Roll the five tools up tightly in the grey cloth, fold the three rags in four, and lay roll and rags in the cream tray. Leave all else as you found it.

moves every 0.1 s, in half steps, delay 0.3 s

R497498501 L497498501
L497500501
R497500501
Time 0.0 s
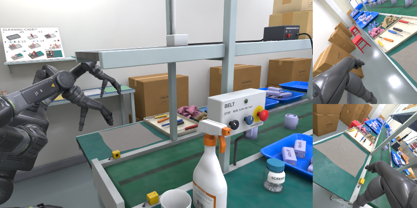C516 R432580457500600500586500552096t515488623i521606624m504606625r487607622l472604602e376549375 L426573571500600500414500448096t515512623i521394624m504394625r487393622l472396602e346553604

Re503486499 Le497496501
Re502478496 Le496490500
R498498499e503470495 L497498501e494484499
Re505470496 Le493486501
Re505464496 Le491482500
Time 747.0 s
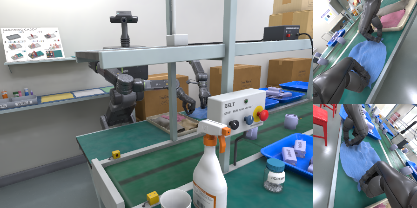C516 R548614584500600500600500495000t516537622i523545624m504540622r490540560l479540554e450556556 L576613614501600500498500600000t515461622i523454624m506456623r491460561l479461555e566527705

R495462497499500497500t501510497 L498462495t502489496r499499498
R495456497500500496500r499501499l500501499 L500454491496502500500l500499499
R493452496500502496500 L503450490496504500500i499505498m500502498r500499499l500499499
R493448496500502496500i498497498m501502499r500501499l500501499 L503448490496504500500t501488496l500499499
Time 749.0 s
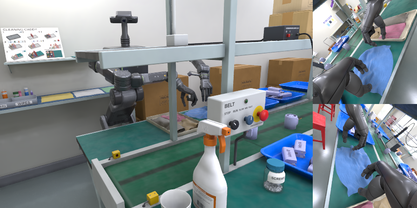C516 R547600582503600500600497495039t515519625i524573626m506574625r490539564l478540557e449551551 L578600612500600497502503600040t515481624i524426625m506425625r490459565l478461559e564525708

R497514501r500501501l501499501 L495514504
R497514501 L496516503503502499500
R498516499500498500500 L498516504
R498514499 L496514503
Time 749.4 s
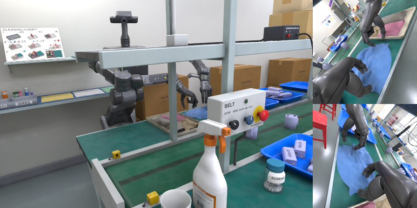C516 R547603583502600500600498496042t515518625i524575625m506575625r490540566l478540559e449552552 L577603613500600498503502600042t515482624i524425625m506425625r490460566l479461559e565526707

R497514501501498503500 L497514505
R498514504 L497514505502502501500
R499514502499498502500 L498514504
R497512501500498500500 L496514503503502499500
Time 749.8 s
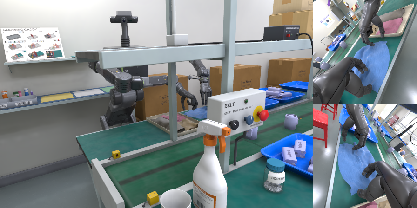C516 R547607583501600500600499497042t515518625i524575625m506575625r490540566l479539559e449554552 L577607613500600498504502600042t515482624i524425625m506425625r490460566l479461559e565526707

R497510501500498500500 L496512503
R497506501 L497506501
L497502501
hold
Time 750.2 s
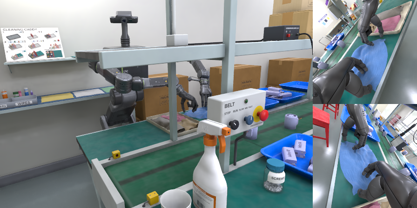C516 R547610583500600500600500498042t515518625i524575625m506575625r490540566l479539559e449555553 L577610614500600500505500600042t515482624i524425625m506425625r490460566l479461559e566527706

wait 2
R498502499 L498500499
R498504499 L498502499
R497510501501500498500 L497508501497500501500
R497512501 L497510501
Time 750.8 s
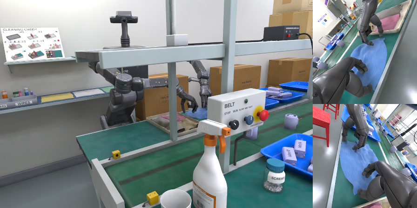C516 R547610583500600500600500498042t515518625i524575625m506575625r490540566l479539559e449555553 L577610614500600500505500600042t515482624i524425625m506425625r490460566l479461559e566527706

R498514499 L498512499496500500500
R500512500499500497500 L496510498
R499510502 L496508500
R497506501 L496506500498500499500
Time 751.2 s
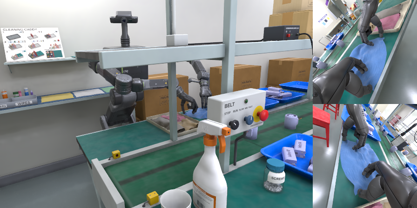C516 R547613583501600500600499498042t515518625i524575625m506575625r490540566l479539559e449557554 L577613614500600499505501600042t515482624i524425625m506425625r490460566l479461559e566527705

hold
R498506499
Rt501500500
hold
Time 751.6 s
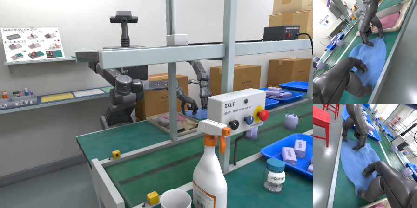C516 R547614583502600500600498498042t514518624i524575625m506575625r490540566l479539559e449558554 L577614614500600497505503600042t515482624i524425625m506425625r490460566l479461559e566528705

L498504499
R498504499501500498500t501505500i500495500m500495500 Lt500496500i500504500m500505500
hold
Lm500505500
Rt501505500i500495500m500495500 Lt500496500i500504500m500505500
Rt501505500 Lm500505500
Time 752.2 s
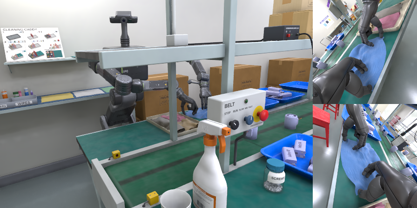C516 R547614583502600500600498498039t514518624i524573625m506573625r490540566l479539559e449558554 L577614614500600497505503600040t515482624i524427625m506427625r490460566l479461559e566528705

Rt501506500i500495500m500495500 Lt500499500i500504500m500505500
Ri500495500m500495500 Lt501500500i500504500m500505500
Rt501507500i500495500m500495500 Lm500505500
Rt501508500i500495500m500495500 Li500504500m500505500
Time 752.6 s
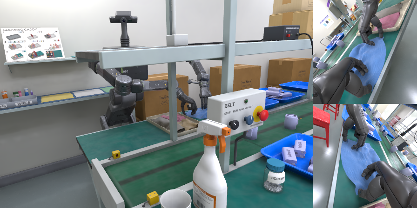C516 R547614583502600500600498498033t514519625i524567625m506567625r490540566l479539559e449558554 L577614614500600497505503600034t515481624i524431625m506433625r490460566l479461559e566528705

Rt501503499i500495500m500495500 Li500504500m500505500
Ri500495500m500495500 Lm500505500
Rt501502499i500495500m500495500 Li500504500m500505500
Ri500495500m500495500 Li500504501m500505500
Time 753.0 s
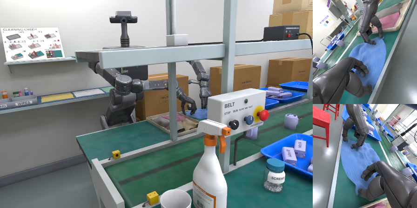C516 R547614583502600500600498498025t514521625i524561625m506561625r490540566l479539559e449558554 L577614614501600497505503600029t515482624i524436625m506439625r490460566l479461559e566528705

Rt501502500i500495500m500495500 Li500504500m500505499
Ri500495500m500495500 Li500505500m500505500
Ri500494500m500495500 Li500506500m500505500
Ri500494499m500495500 Lm500505500
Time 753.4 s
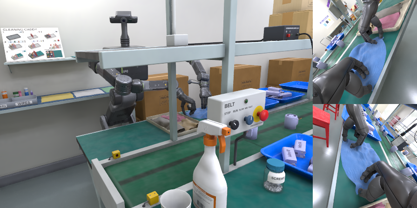C516 R547614583502600500600498498020t514520624i524555626m506555625r490540566l479539559e449558554 L577614614500600497505503600024t515482624i524440626m506446626r490460566l479461559e566528705

Rt501505500i500498500m500499500 Li499506500m500504500
Rt502512499i499497499m500497498r500500499l500500499 Li499507499
Rt502520496i498494497m499494496r500500497l500500497 Lt500499500i499507498
Rt503523495i497491497m499492496 Lt500489499m500503498
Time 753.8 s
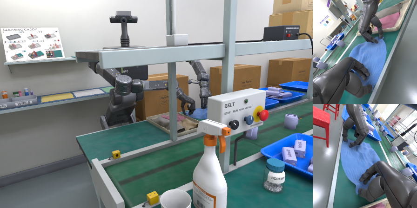C516 R547614583502600500600498498014t514520624i524549625m506549626r490540566l479539559e449558554 L577614614500600497505503600018t515482624i524446626m506452625r490460566l479461559e566528705

Rm499493497r500500497 L498504499t501483498i498505498m499506497r500500497l500500497
Rr500500497l501501498 Lt502477496i498506498m499508496
Rt502515496i499494497m500493497l501501498 Li498506498m499506497r500500497
Rr500500497l501501498 Lt501486496i499506497r500500497l501500498
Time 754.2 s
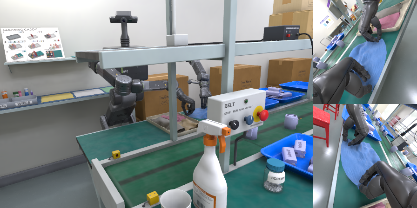C516 R547614583502600500600498498000t515531623i522545624m506546623r490540563l479539557e449558554 L577614614500600497505503600010t515479624i523453624m506455624r490460566l479461559e566528705

R501504498r500500497l500500498 Lt501486496r500500497l501499498
Rt501516495l500500498 L497502496r500500497l501499498
Ri497495498r499501497l500500498 Lr500500497l500500498
Rl500501498 L497502496t501487496i499500500l500500498
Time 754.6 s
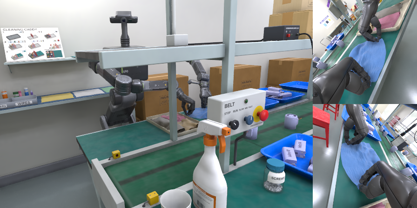C516 R547614583502600500600498498000t516531624i524545623m507546625r491540560l479540554e449558554 L577614614500600497505503600000t516468623i522460622m505457624r491460562l479460556e566528705

R501504498 L497502496r499499498l500500498
Rt501517495i498494497r500501499l500501499 L498502495i499501500l500499498
R501504498r500502499 Lr500499499
R501504498 Lr500499499l500499499
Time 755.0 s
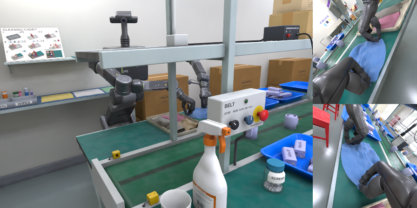C516 R548614583502600500600498498000t515531624i523545624m507545624r490541557l479541552e449558555 L577614614500600497505503600000t516468623i521460622m505457624r490460558l479460553e566528704

R503504499 L497502496r500499499l500499499
Ri497495498
Lr500499499
L497500496r500499499
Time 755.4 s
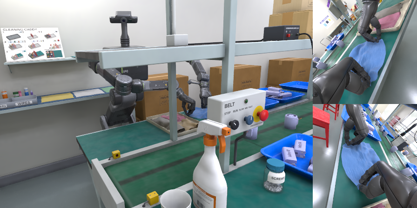C516 R548614583502600500600498498000t516531624i524544623m507545624r490543556l478541551e449558555 L577614613500600497505503600000t516468623i522458623m505457624r490459557l478458551e566528704

R498502499t501518495
L497498496r499499500
hold
hold
hold
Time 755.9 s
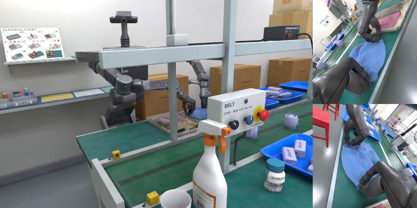C516 R548614583502600500600498498000t515531624i522544624m507545624r490543556l478541551e449558555 L577614613500600497505503600000t516467623i522458623m505457624r490457556l478458551e566528704

R498500499 L498496499
R498496499 L498494499
R499492497 L498490499
R498488499 L498486499
R498486499 L498484499
R497484501e505486496 L497484501
R498484499 L497486501
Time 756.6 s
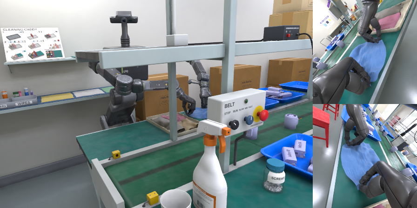C516 R548613583502600500600498498000t516531624i522544624m507545624r490543556l478541551e449557555 L577613613500600497505503600000t516467623i522458623m505456624r490457556l478458551e566528705

R497486501 L497486501
R497488501 L496488498
R497490501 L496490498
hold
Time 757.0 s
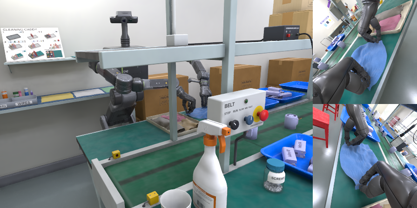C516 R548611583502600500600498498000t516531624i522544624m507545624r490543556l478541551e449555554 L577611613500600497505503600000t516467623i522457623m505456624r490457556l478458551e566527706

hold
hold
L497494501t500491498i500501500m501502498
L497492501t500502500i503486503m502487501r500500503l500501501
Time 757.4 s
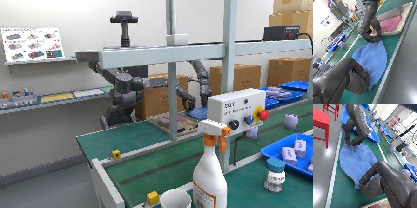C516 R548610583502600500600498498000t516531624i522544624m507545624r490543556l478541551e449555553 L577609613500600497505503600000t516467623i522457623m505456624r490457556l478458551e566527706

L497492501t499515502i503470504m502473503r501503506l500501504
L498492499t499520502i503465503m500471502r500502505l501502505
L498492499i500478499m500480500
L499492497i499488498m500488499r500500502l500501502
L499494497r500500502l500500502
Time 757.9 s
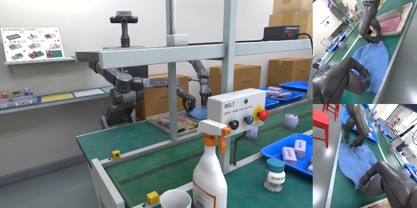C516 R548610583502600500600498498000t516531624i522544624m507545624r490543556l478541551e449555553 L577608613500600497505503600030t515477624i525432628m507433627r490460561l478460554e565527706

L501496498r500500502
L501498498r500500502l500500502
L500498496502502501500r500500502
L500498496r500500502
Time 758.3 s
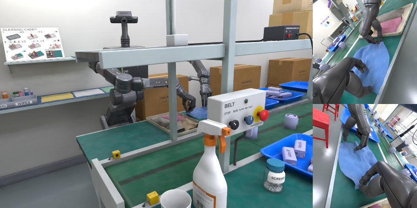C516 R548610583502600500600498498000t516531624i522544624m507545624r490543556l478541551e449555553 L578608612500600497505503600049t515486625i524421626m507421626r490460564l478460557e565527706

L500498496l501500501
L502498496
L500498496
L500498496500502500500
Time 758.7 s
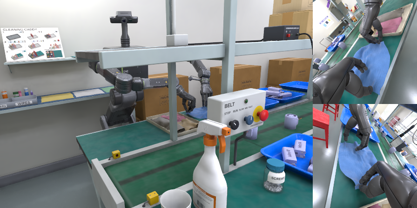C516 R548610583502600500600498498000t516531624i522544624m507545624r490543556l478541551e449555553 L578608612500600498506502600050t515486625i524420626m507421626r490460566l478460559e566527705

L502498496
L502498496501502498500
L502500496
L503500495
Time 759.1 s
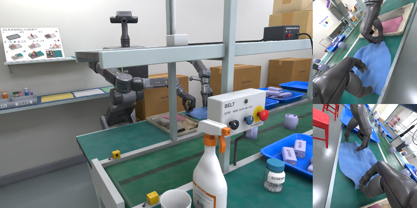C516 R548610583502600500600498498000t516531624i522544624m507545624r490543556l478541551e449555553 L579608611499600497507503600050t515486625i524420626m507421626r490460566l479460559e566528704

L503498495502502501500
L500498496
L500498496
hold
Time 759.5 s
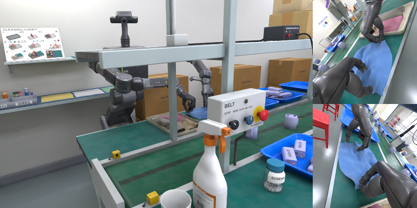C516 R548610583502600500600498498000t516531624i522544624m507545624r490543556l478541551e449555553 L580608610500600498508502600050t515486625i524420626m507421626r490460566l479460559e567528703

hold
hold
L494498504
L489498508500498500500
L484500514500496500500
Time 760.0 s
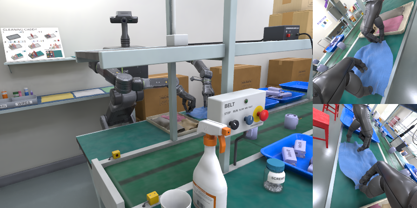C516 R548610583502600500600498498000t516531624i522544624m507545624r490543556l478541551e449555553 L580608609500600499508501600050t515486625i524420626m507421626r490460566l479460559e567529702

L482502518500496500500
L481504515500496500500
L486508511
L491512504
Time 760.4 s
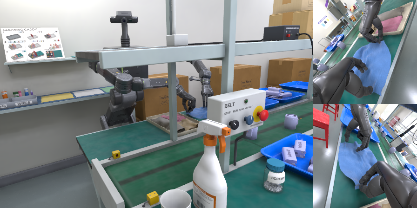C516 R548610583502600500600498498000t516531624i522544624m507545624r490543556l478541551e449555553 L578609612499600499506501600050t515486625i524420626m507421626r490460566l479460559e566528704

L496516503
L497516501
L497516501
L498512499
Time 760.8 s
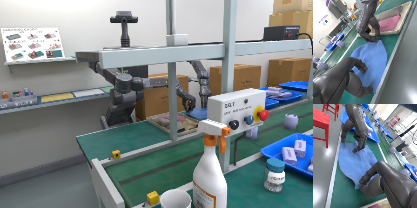C516 R548610583502600500600498498000t516531624i522544624m507545624r490543556l478541551e449555553 L577611613500600499505501600050t515486625i524420626m507421626r490460566l479460559e566528705

L498508499
hold
R498498499
hold
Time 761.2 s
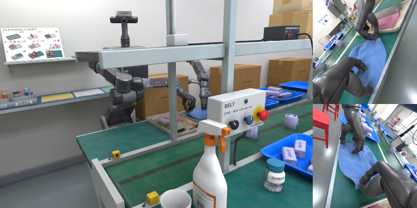C516 R548609583502600500600498498000t516531624i522544624m507545624r490543556l478541551e449555553 L577614613500600499505501600050t515486625i524420626m507421626r490460566l479460559e567528704

hold
Li500501500m500501500
Lt500495500i500506500m500506500
L497504501498500499500
Li500506500m500506500
Li499507500m500506500
L496504500t499495500i500507500m500506500
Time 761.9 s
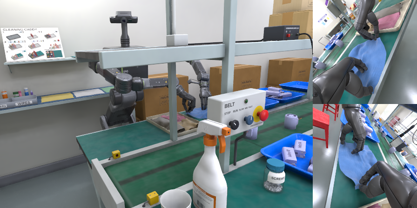C516 R548609583502600500600498498000t516531624i522544624m507545624r490543556l478541551e449555553 L577614613500600499505501600047t515486625i524423626m507424626r490460566l479460559e567528704

Li500507500m500506500
Lt500494500i500507500m500506500
Lt500494500i500507500m500506500
Lt500493499i500508499m500506499
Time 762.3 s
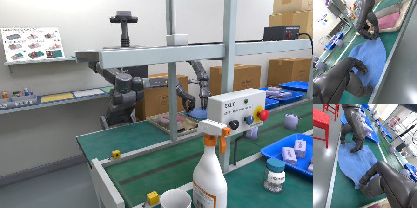C516 R548609583502600500600498498000t516531624i522544624m507545624r490543556l478541551e449555553 L577614614500600499505501600038t515485625i524431626m507432626r490460566l479460559e566528704

Lt500497499i500508499m500506499
Li500507500m500506500
Lt500498500i500505500
Li500506500m500505500
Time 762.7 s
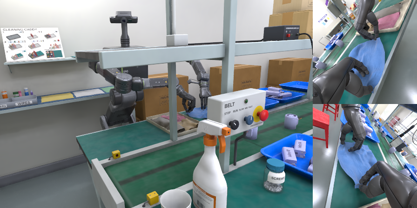C516 R548609583502600500600498498000t516531624i522544624m507545624r490543556l478541551e449555553 L577614614500600499505501600029t515484625i524440626m507439625r490460566l479460559e566528704

Li500507499m500505500
Li499507499m500505500
Li499505499m500505500
Lm500506500
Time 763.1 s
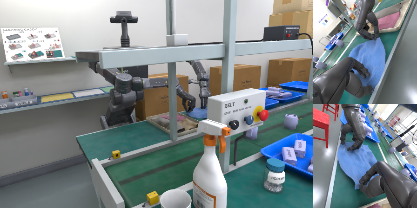C516 R548609583502600500600498498000t516531624i522544624m507545624r490543556l478541551e449555553 L577614613500600499505501600023t515484624i524447626m507445625r490460566l479460559e566528704

Lt500491500m499502499
Lt501483498i499504498m499504497r500500498l500500498
Lt501476496i498507497m499507496r500500497
Lt502477495i498506497m499508497l501500497
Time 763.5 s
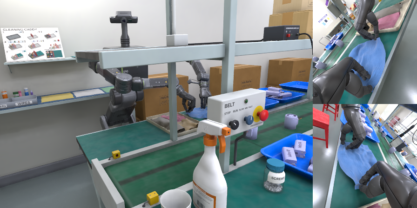C516 R548609583502600500600498498000t516531624i522544624m507545624r490543556l478541551e449555553 L577614613500600499505501600016t515483625i523453625m507452626r490460566l479460559e566528704

Lt501484496m499507498r500500497
L497502501t501484496r500500497l501499498
Ll500500498
Lr500500497l500500498
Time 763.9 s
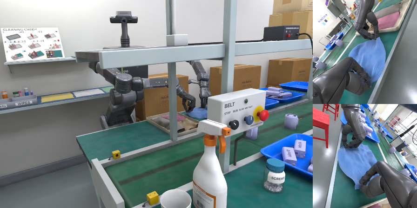C516 R548609583502600500600498498000t516531624i522544624m507545624r490543556l478541551e449555553 L577614614500600499505501600000t515471624i522459622m505458622r490460563l479460557e566528704

L496504503l500500498
Lr500499497l500499498
Lr500499497l500499498
L496504503t501484496
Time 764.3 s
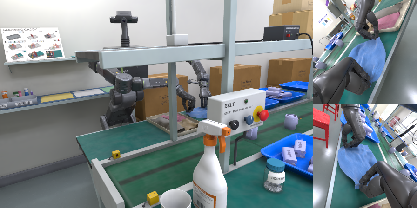C516 R548609583502600500600498498000t516531624i522544624m507545624r490543556l478541551e449555553 L577614614500600499505501600000t515470624i522458622m504459623r490460560l479460554e566528704

L498504504r500499498l500499499
Lt501484495m501502498l500499499
L497504505r500499499
Lr499498499
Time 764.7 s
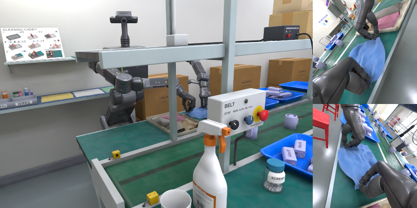C516 R548609583502600500600498498000t516531624i522544624m507545624r490543556l478541551e449555553 L577614614500600498505502600000t515470624i522458623m504459623r490459557l478459552e566528705

hold
L496502503m500504498
hold
hold
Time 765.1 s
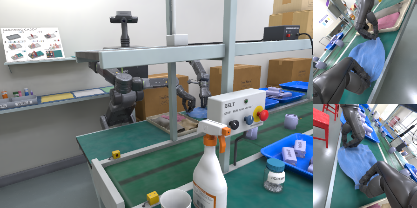C516 R548609583502600500600498498000t516531624i522544624m507545624r490543556l478541551e449555553 L577614614500600498505502600000t515469624i522458623m505457623r490457556l478458551e566528705

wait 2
L496498503
L496494503
L497488501
L498482499
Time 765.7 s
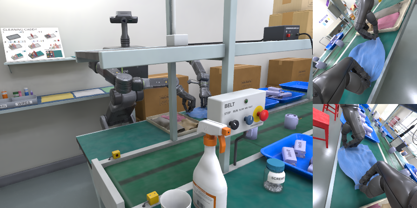C516 R548609583502600500600498498000t516531624i522544624m507545624r490543556l478541551e449555553 L577614614500600498505502600000t515469624i522458623m504458623r490457556l478458551e566528705

L498480499
R498496499 L498480499
R498490499 L498476499
R498482499 L499472497
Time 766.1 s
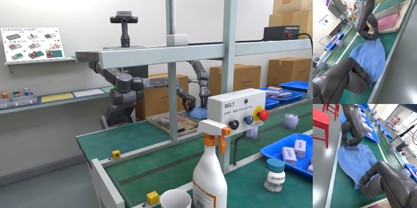C516 R548609583502600500600498498000t516531624i522544624m507545624r490543556l478541551e449555553 L577612615500600498505502600000t515469624i522458623m504458623r490457556l478458551e566527706

R499474497 L499468493
R500470496499500497500 L500466491498500499500
R498466495 L501466489
R497466496 L500466491497500501500
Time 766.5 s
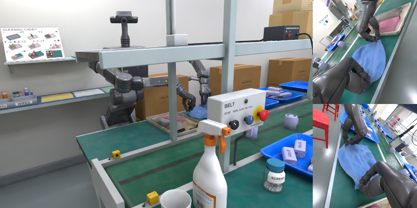C516 R548607582502600500600498498000t516531624i522544624m507545624r490543556l478541551e449554553 L577607614500600498505502600000t515469624i522458623m504458623r490457556l478458551e565526707

R497466496 L500466491
R500466496 L502466492
R500466496501500498500 L503464490498500499500
R500464496 L500464491
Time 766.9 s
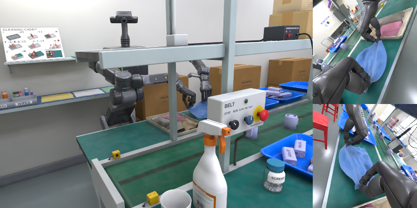C516 R549600582504600500600496498000t516531624i522544624m507545624r490543556l478541551e449551551 L578600612500600497505503600000t515469624i522458623m504458623r490457556l478458551e564525708

R498466495 L500464491497500501500
R498466495499500497500 L500466491
R497472496 L502472492
R498478499 L501478494498500499500
